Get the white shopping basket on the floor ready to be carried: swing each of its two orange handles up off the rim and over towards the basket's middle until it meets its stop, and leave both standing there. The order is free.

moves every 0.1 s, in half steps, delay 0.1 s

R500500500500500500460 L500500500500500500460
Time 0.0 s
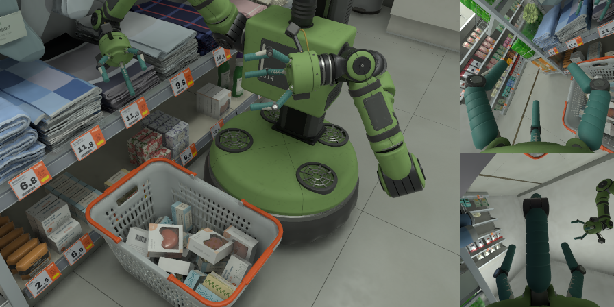C541 R439640480541534415581530551102e464572514 L512606430402517493499534594102e604653413

R508498494501496502460 L499508494503498497460
R518496484504490509460 L500520484509496490460
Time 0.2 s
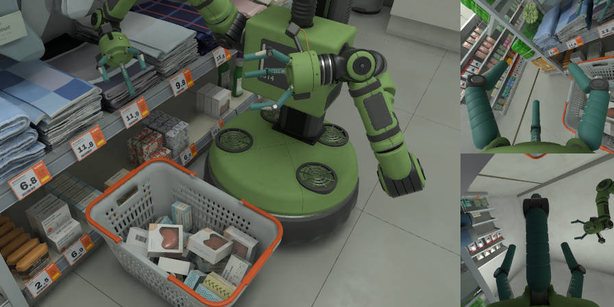C541 R439640480541534415581530551098e464572514 L513606430402517493499534594096e604653413

R534496471506480516462 L501540469516494483464
R547496460509474523500 L503558462524490477500
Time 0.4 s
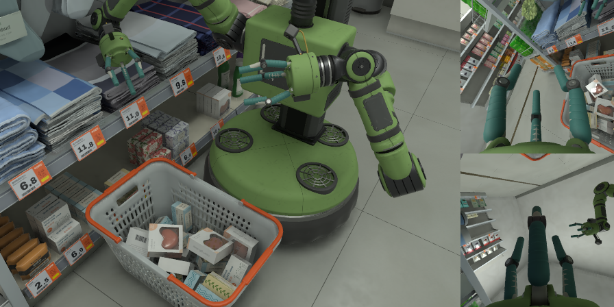C541 R441640478543536417578532554056e465572513 L512608428402520492499531595055e604653413

R553500451508470525500 L504576458528486472500
R555506445510468527500 L508586461528484470500
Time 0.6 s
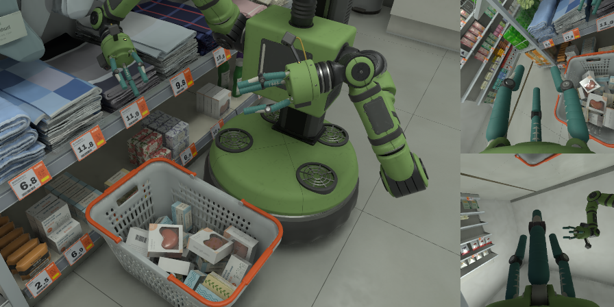C541 R445639474547542422570535561052e469571509 L513613424404528491498523597051e606653413

R549516444510466525500 L511592464528480472500
R543526443512466528500 L514596466526478471500
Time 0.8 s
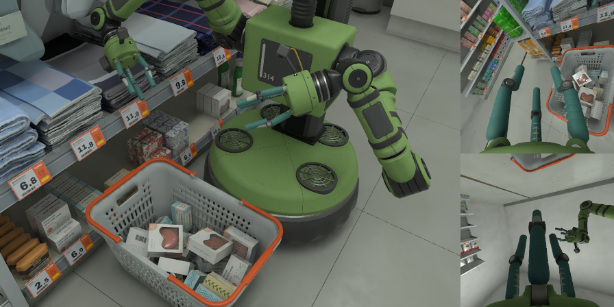C541 R450640469551548428561539569052e475570505 L513621421408538489494515599051e607654414

R534538445510466527500 L516598469525474473500
R523550448510466527500e526524455 L518600469523472473500
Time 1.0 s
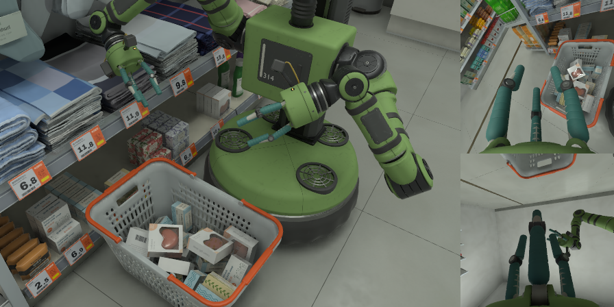C541 R454642464554555436549541577052e480571500 L515630418413547486488507599051e609655415

R511560453510468525500 L517604471523472475500
R500564459510468527500 L519606472522470477500
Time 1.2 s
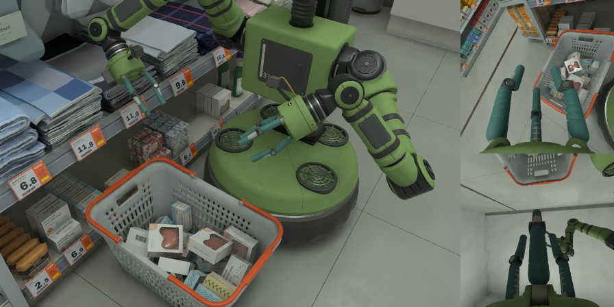C541 R456647459555562444537542583052e483573495 L516639415418555482480501598051e611657416

R492568465510468527500 L521610474522468479500
R485570469510468527500 L522610477519466480500
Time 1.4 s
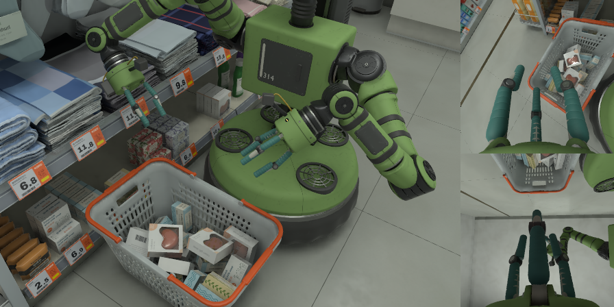C541 R456653456555568452525542587052e483577491 L518649412424562479471496596051e613659417

R480574474510468527500 L524612479519466480500
R474574479510468527500 L526612478519466480500
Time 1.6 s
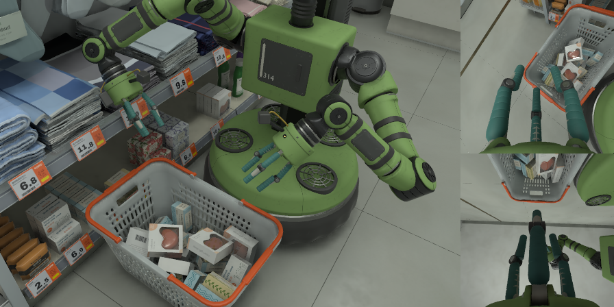C541 R455658454554572458515541590052e483581487 L519657411429566477463493593051e615662419

R473572483510468527500 L526614478519466482500
R468572486510468527500e490548473 L528616478517464482500
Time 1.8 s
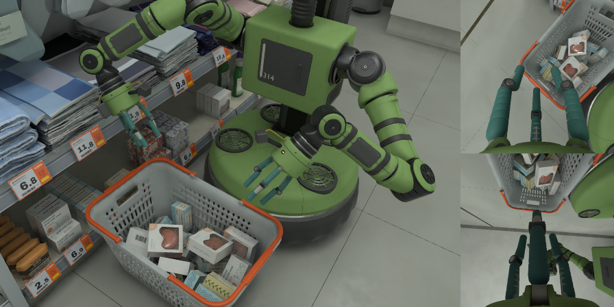C541 R452667451551580468499538592052e483586484 L522669408437573473450489586051e616665421

R466572486510468527500e492548475 L530620480517464482500
R466572488510468527500e492550475 L530622480519466480500
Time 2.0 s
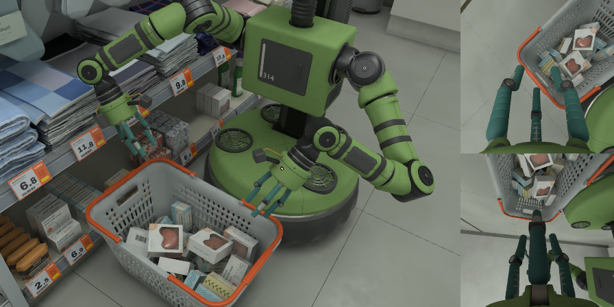C541 R449673450547585475486535593052e482591481 L525680406445578470440488579051e618668423

R463570491510466527500e496552476 L532622479519466480500
R463570493510466527500e497554477 L532622477518468478500
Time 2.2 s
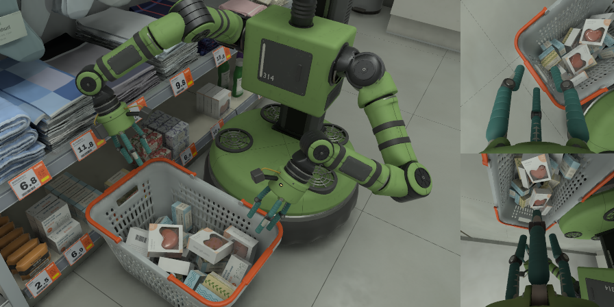C541 R446680449542589483474530592052e481595479 L527691404453583470431487572051e618671426

R465562493508470525500e498548481 L530608480515474479500
R472550495507478520500 L525586481513480482500
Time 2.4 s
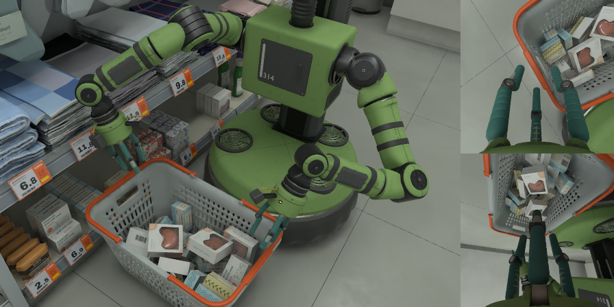C541 R443686448536593490462525589052e480600477 L530702402462588471424488564051e618674428

R483530496505486514500 L518552486507488489500
R490516500 L510526492503494495500
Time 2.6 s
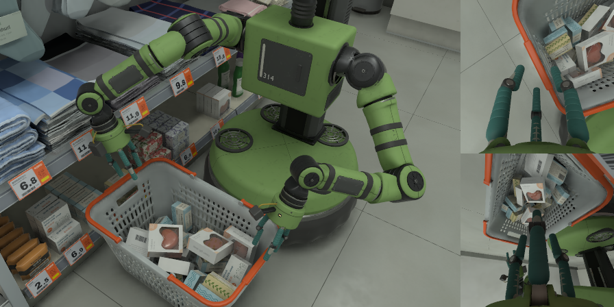C541 R440690448531595494454520587052e480604475 L533710401468591472420490558051e617675429

R496504499
R500500500500500502500
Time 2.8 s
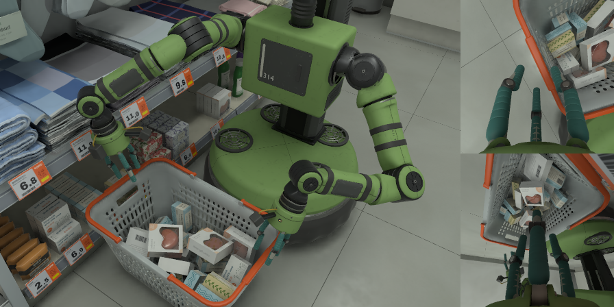C541 R440691447530595496453519586052e480606474 L533712400470591472419491557051e617676429

hold
hold
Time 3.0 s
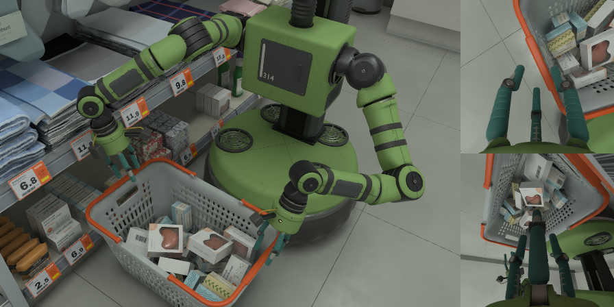C541 R440691447529596495452519586052e480606474 L534712400470591472418490557051e617676429

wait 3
R500502500
hold
Re494496501 Le499496506
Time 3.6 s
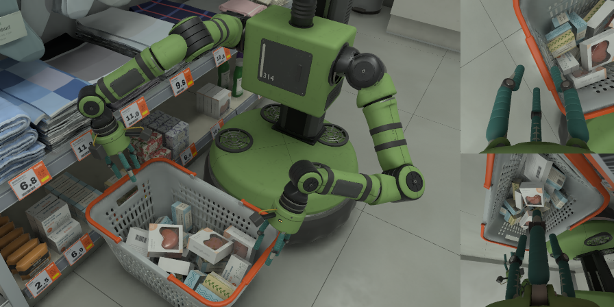C541 R440691447529596495452519586052e481606474 L533712400470591472419490557051e617676429

Re494492501 Le500490508
Re492488498 L500502500e500486510
